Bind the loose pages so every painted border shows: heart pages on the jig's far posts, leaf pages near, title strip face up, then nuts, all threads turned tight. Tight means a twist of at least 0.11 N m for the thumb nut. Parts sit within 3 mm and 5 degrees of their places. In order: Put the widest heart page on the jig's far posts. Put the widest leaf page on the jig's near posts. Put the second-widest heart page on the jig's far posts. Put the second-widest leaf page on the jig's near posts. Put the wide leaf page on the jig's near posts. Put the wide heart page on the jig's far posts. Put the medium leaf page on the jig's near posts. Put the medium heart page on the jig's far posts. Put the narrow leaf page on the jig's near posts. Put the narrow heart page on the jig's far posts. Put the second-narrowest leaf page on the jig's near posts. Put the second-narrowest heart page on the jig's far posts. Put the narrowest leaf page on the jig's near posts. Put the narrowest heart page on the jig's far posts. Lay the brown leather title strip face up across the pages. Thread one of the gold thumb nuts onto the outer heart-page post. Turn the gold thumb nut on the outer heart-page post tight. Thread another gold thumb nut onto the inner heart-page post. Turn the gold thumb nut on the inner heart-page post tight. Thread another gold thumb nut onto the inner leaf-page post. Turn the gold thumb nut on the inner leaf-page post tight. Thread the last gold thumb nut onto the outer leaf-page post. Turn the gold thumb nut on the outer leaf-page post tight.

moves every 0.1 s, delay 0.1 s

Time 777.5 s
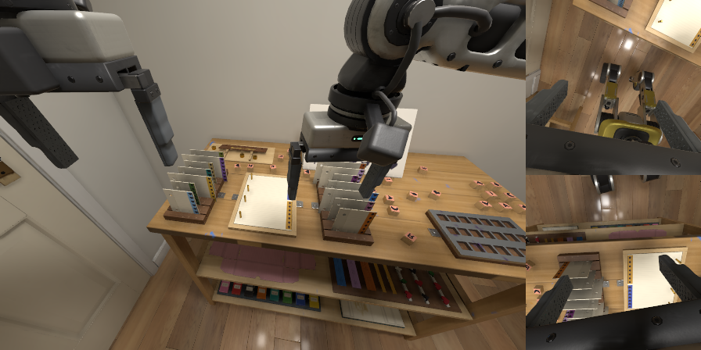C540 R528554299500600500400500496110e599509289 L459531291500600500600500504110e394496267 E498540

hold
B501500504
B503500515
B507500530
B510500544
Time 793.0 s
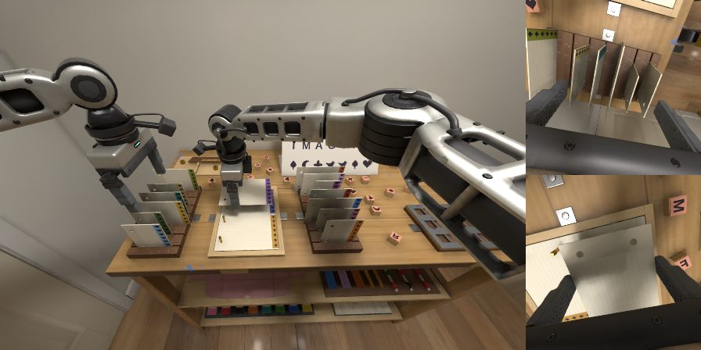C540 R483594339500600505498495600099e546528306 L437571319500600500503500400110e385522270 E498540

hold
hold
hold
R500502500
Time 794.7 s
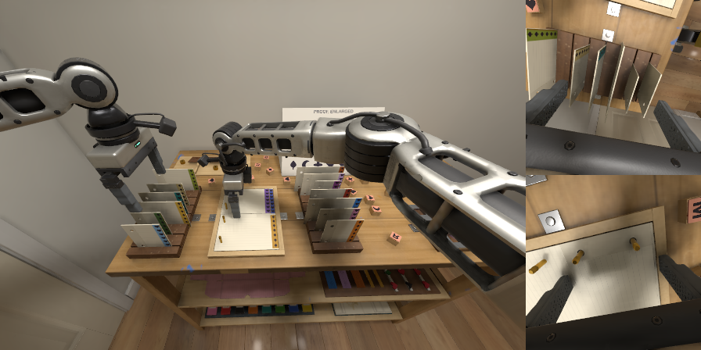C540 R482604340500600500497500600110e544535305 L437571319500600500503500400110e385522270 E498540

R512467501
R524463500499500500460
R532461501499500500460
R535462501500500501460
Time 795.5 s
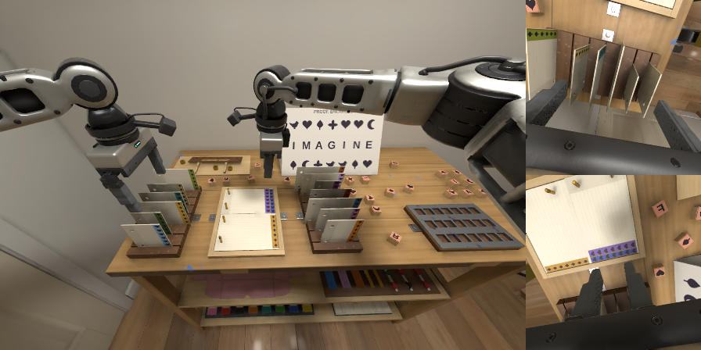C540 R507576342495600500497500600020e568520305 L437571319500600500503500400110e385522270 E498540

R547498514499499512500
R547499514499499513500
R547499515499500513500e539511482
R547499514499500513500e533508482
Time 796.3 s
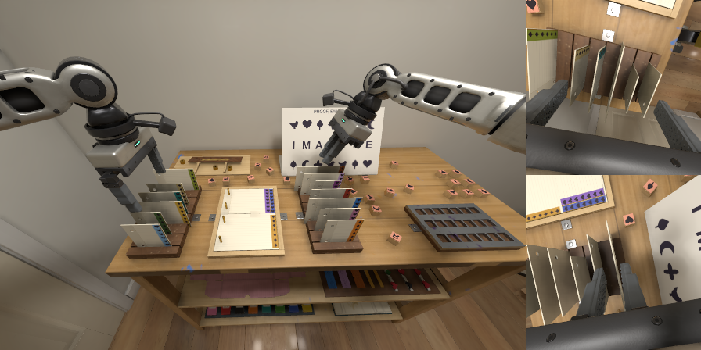C540 R548575354460592499497500600020e602528291 L437571319500600500503500400110e385522270 E498540

R513507501
R503503500500500500500
R500500500
hold
R500501500
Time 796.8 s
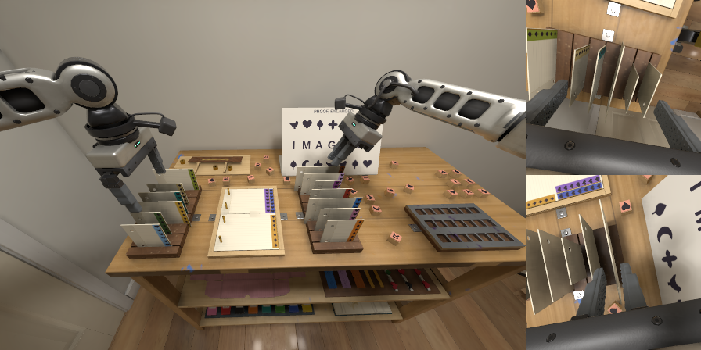C540 R552577354459591499496500600020e605530289 L437571319500600500503500400110e385522270 E498540

R500505500
R500511500
R500514500
R500515499
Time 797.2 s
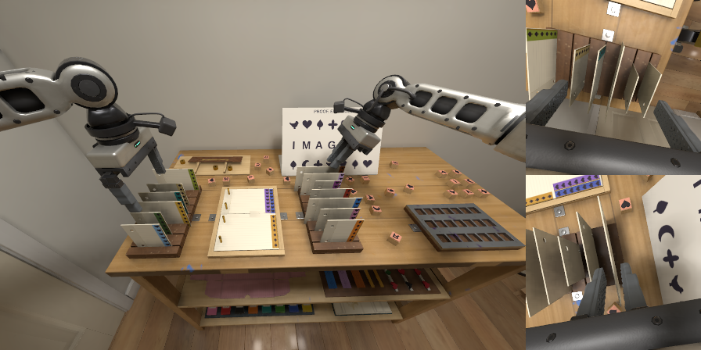C540 R552580354460591499496500600020e605531289 L437571319500600500503500400110e385522270 E498540

R500511498
R500507497
R500503497
R500501499
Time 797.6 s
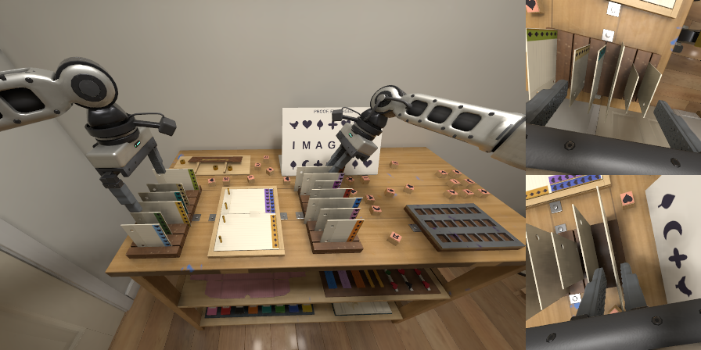C540 R553585353460591499497500600020e606533289 L437571319500600500503500400110e385522270 E498540

hold
R499500500500500500480
hold
hold
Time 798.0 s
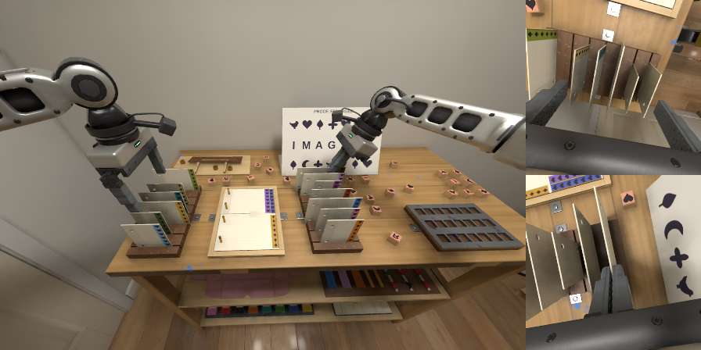C540 R552585353460591499497500600001e606533289 L437571319500600500503500400110e385522270 E498540

hold
R500498500
R500488500
R499476500 L502500500501500500500
R493463500 L510500499505500500500
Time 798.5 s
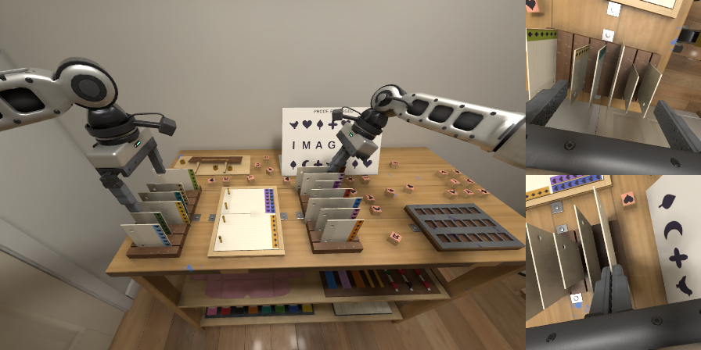C540 R552584353460592499497500600001e606532288 L437571319500600500503500400110e385522270 E498540

R487454500 L520500498509500500500
R485450500 L529500497513500500500
R482453498498500500500e487477506 L536500497516500500500
R470470490492500500500 L538500496518500500500
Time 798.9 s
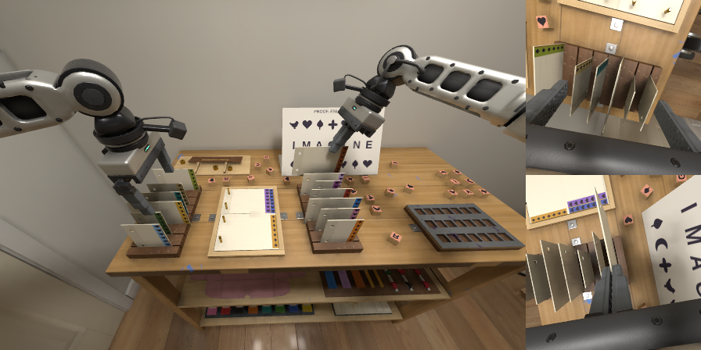C540 R548564353460592499497500600001e603525290 L446571318500599513503513401110e386522271 E498540

R459489482486500500500 L538500496518500500500e515492516
R453501477483500500500 L538500497517500500500
R453505476482501499500 L538499496517500501500
R457507477482501499500 L538499495517500500500
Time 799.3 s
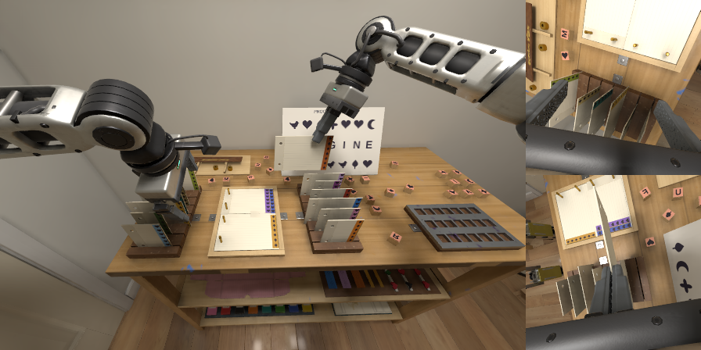C540 R532556346460590483497517598001e593520296 L462571317499592539503539408110e393519278 E498540

R462508478482500500500 L537498496517500500500
R470511480482500500500 L538498496517500500500
R477514482482500500500 L537498495517500500500
R478517482482500500500 L530499496514500500500e544494519
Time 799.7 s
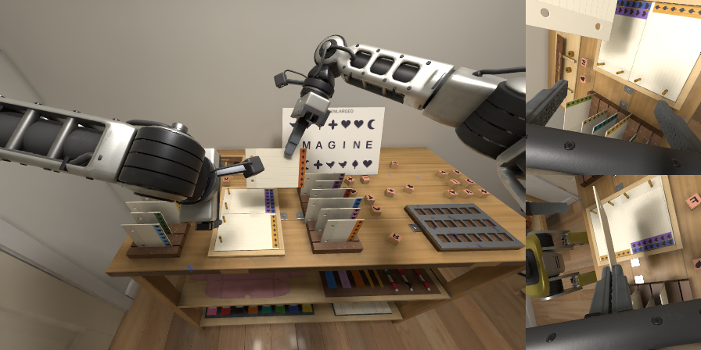C540 R515560336461582459498544590001e580523302 L479570315498579562502562421110e409517291 E498540

R475519481483500500500 L521499497509500500500e532496512
R475517483486500500500 L510499499505500500500
R480513488491500500500 L503500500
R489507494495500500500 L500500500
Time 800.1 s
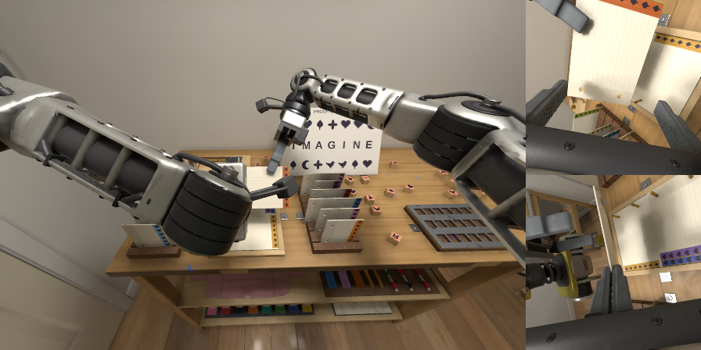C540 R504567328461570439498565576001e571531305 L489570314498568573502573432110e424516297 E498540

R496502498
hold
hold
L499504504
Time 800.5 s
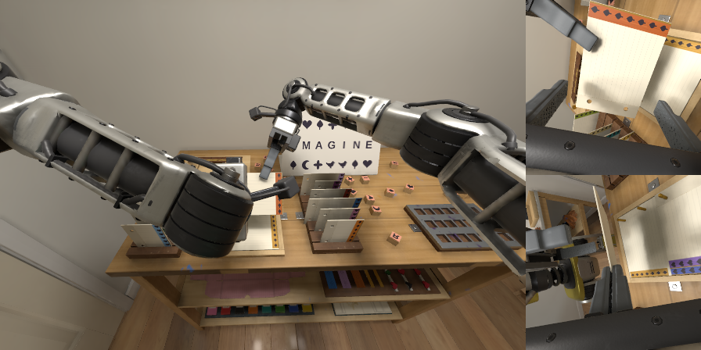C540 R501569327461567436498568573001e568533306 L489570314498568573502573432110e424516297 E498540

L499508509
L499511513499500501500
L500513514
L500511512
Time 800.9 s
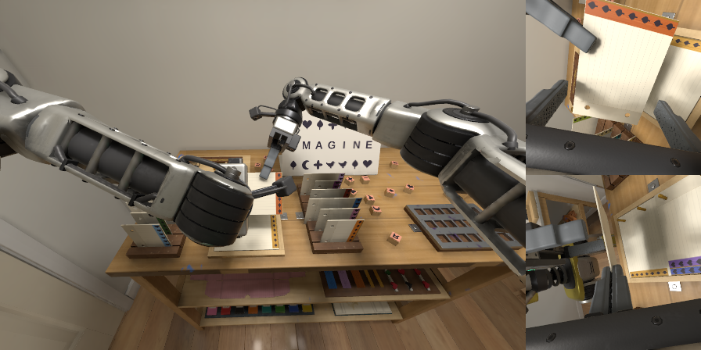C540 R501569327461567437498568573001e568533306 L489574318497569573502573431110e423518297 E498540

L500508509500501500500
hold
L500501501
L500500500
